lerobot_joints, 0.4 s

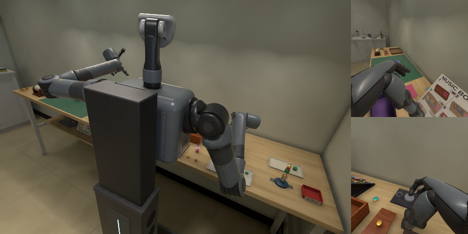R joints 1 23 4 120 39 -67 24, 567 -259 131, 19 47 -86, 98 -8 17, 21, tips 17 20 108, 26 73 109, 6 44 74, -13 40 66. L joints -34 81 43 125 47 -72 116, 505 534 359, 64 -14 -75, -21 -98 0, 96, tips 17 13 122, 29 -106 123, 6 -107 125, -18 -107 121. Torso joints 676. Base. Camera -463 -318 670, 82 35 -45, 43 -90 7
{"right_j1.pos": 1.1, "right_j2.pos": 23.5, "right_j3.pos": 3.7, "right_j4.pos": 120.4, "right_j5.pos": 38.8, "right_j6.pos": -67.1, "right_j7.pos": 23.6, "right_grip.pos": 22, "right_thumb_x.pos": 17.4, "right_thumb_y.pos": 20.3, "right_thumb_z.pos": 107.5, "right_index_x.pos": 26.3, "right_index_y.pos": 72.7, "right_index_z.pos": 108.9, "right_middle_x.pos": 5.6, "right_middle_y.pos": 43.8, "right_middle_z.pos": 74.1, "right_ring_x.pos": -13.1, "right_ring_y.pos": 39.8, "right_ring_z.pos": 66.4, "left_j1.pos": -34.4, "left_j2.pos": 81.1, "left_j3.pos": 43.0, "left_j4.pos": 125.3, "left_j5.pos": 47.3, "left_j6.pos": -71.8, "left_j7.pos": 115.8, "left_grip.pos": 100, "left_thumb_x.pos": 16.9, "left_thumb_y.pos": 12.7, "left_thumb_z.pos": 122.0, "left_index_x.pos": 29.1, "left_index_y.pos": -106.0, "left_index_z.pos": 123.5, "left_middle_x.pos": 5.6, "left_middle_y.pos": -106.9, "left_middle_z.pos": 124.6, "left_ring_x.pos": -18.0, "left_ring_y.pos": -107.0, "left_ring_z.pos": 121.0, "t1.pos": 676.4, "forward.pos": 0.0, "left.pos": 0.0, "turn_left.pos": 0.0}

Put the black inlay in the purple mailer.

{"right_j1.pos": 12.5, "right_j2.pos": 23.4, "right_j3.pos": -10.9, "right_j4.pos": 111.5, "right_j5.pos": 29.7, "right_j6.pos": -69.5, "right_j7.pos": 21.2, "right_grip.pos": 27, "right_thumb_x.pos": 17.2, "right_thumb_y.pos": 17.8, "right_thumb_z.pos": 107.7, "right_index_x.pos": 26.3, "right_index_y.pos": 75.4, "right_index_z.pos": 109.5, "right_middle_x.pos": 5.6, "right_middle_y.pos": 44.0, "right_middle_z.pos": 75.1, "right_ring_x.pos": -13.1, "right_ring_y.pos": 39.8, "right_ring_z.pos": 67.1, "left_j1.pos": -34.4, "left_j2.pos": 81.1, "left_j3.pos": 43.0, "left_j4.pos": 125.2, "left_j5.pos": 47.3, "left_j6.pos": -71.7, "left_j7.pos": 115.8, "left_grip.pos": 100, "left_thumb_x.pos": 16.9, "left_thumb_y.pos": 12.6, "left_thumb_z.pos": 122.0, "left_index_x.pos": 29.1, "left_index_y.pos": -106.0, "left_index_z.pos": 123.5, "left_middle_x.pos": 5.6, "left_middle_y.pos": -106.9, "left_middle_z.pos": 124.6, "left_ring_x.pos": -18.0, "left_ring_y.pos": -107.0, "left_ring_z.pos": 121.0, "t1.pos": 676.8, "forward.pos": 0.0, "left.pos": 0.0, "turn_left.pos": 0.0}
